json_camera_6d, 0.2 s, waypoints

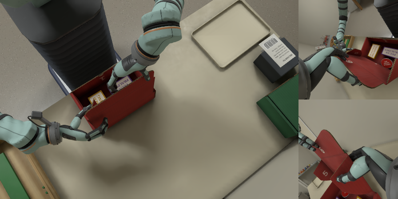R -147 48 788, 66 -65 38, 74 65 -18, 47, tips 12 2 104, 18 62 105, 3 62 105. L -48 -43 713, 13 48 87, 96 -29 2, 75, tips 13 5 104, 17 -83 105, 3 -82 105. Base. Camera 966, 1 -29 -96
{"right": {"position": [-0.147, 0.048, 0.788], "rotation": [0.130, -0.403, -0.906, 0.742, 0.645, -0.180], "gripper": 0.047, "thumb": [0.012, 0.002, 0.104], "index": [0.018, 0.062, 0.105], "middle": [0.003, 0.062, 0.105]}, "left": {"position": [-0.048, -0.043, 0.713], "rotation": [-0.262, -0.827, 0.498, 0.956, -0.292, 0.017], "gripper": 0.075, "thumb": [0.013, 0.005, 0.104], "index": [0.017, -0.083, 0.105], "middle": [0.003, -0.082, 0.105]}, "base": [0.000, 0.000, 0.000]}

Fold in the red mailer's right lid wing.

{"right": {"position": [-0.138, 0.051, 0.788], "rotation": [0.156, -0.374, -0.914, 0.583, 0.782, -0.220], "gripper": 0.039, "thumb": [0.013, 0.004, 0.105], "index": [0.018, 0.055, 0.105], "middle": [0.003, 0.054, 0.105]}, "left": {"position": [-0.048, -0.043, 0.714], "rotation": [-0.263, -0.825, 0.500, 0.956, -0.294, 0.017], "gripper": 0.061, "thumb": [0.018, 0.002, 0.106], "index": [0.017, -0.083, 0.105], "middle": [0.001, -0.083, 0.105]}, "base": [0.000, 0.000, 0.000]}
